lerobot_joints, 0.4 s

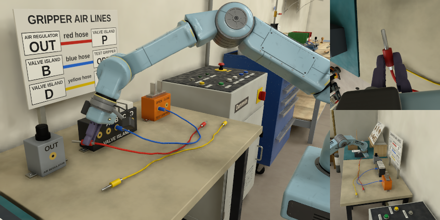R joints -17 55 31 68 -21 45 6, 631 430 115, 14 46 -88, 36 -85 -39, 13. Torso joints 531. Base. Camera 83 876 436, 53 -78 -33, -82 -57 1
{"j1.pos": -17.0, "j2.pos": 55.1, "j3.pos": 30.8, "j4.pos": 68.4, "j5.pos": -21.0, "j6.pos": 44.6, "j7.pos": 5.8, "grip.pos": 18, "t1.pos": 531.1, "forward.pos": 0.0, "left.pos": 0.0, "turn_left.pos": 0.0}

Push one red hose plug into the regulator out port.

{"j1.pos": -18.6, "j2.pos": 56.4, "j3.pos": 26.6, "j4.pos": 64.9, "j5.pos": -18.1, "j6.pos": 38.3, "j7.pos": 22.7, "grip.pos": 1, "t1.pos": 530.0, "forward.pos": 0.0, "left.pos": -0.1, "turn_left.pos": 0.0}
